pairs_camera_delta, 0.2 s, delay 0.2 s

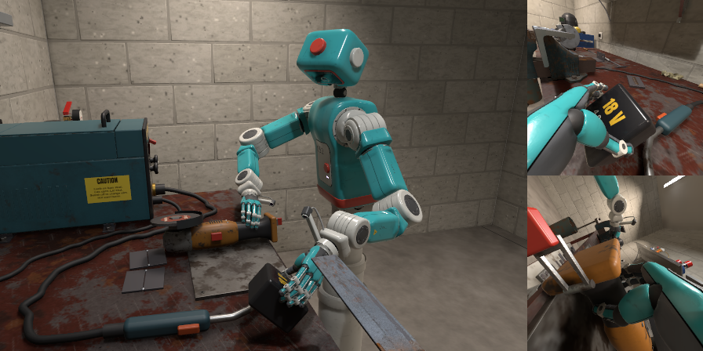R -27 130 946, -10 94 -34, 23 -31 -92, 38, tips 10 8 82, 14 56 83, 3 57 83, -8 58 80, -18 52 72. L 24 171 627, -89 45 9, -1 -21 98, 63, tips -2 1 80, 14 -84 73, 1 -79 79, -8 -85 71, -20 -81 57. Camera 432, 0 -96 -28

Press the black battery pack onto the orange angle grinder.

R: position x=+0 y=+0 z=+0 rotation rx=-0.2 ry=+0.2 rz=-0.1 grip=-15 thumb thumb_x=+4 thumb_y=+38 thumb_z=-17 index index_x=-1 index_y=-22 index_z=-5 middle middle_x=-1 middle_y=-14 middle_z=-2 ring ring_x=+0 ring_y=-7 ring_z=+0 little little_x=+0 little_y=-2 little_z=+0 | L: position x=+10 y=-9 z=+5 rotation rx=-4.2 ry=+1.3 rz=+10.4 grip=-6 thumb thumb_x=+4 thumb_y=-22 thumb_z=+2 index index_x=+0 index_y=+0 index_z=+0 middle middle_x=+3 middle_y=+23 middle_z=+2 ring ring_x=+0 ring_y=+0 ring_z=+1 little little_x=+0 little_y=+1 little_z=+2
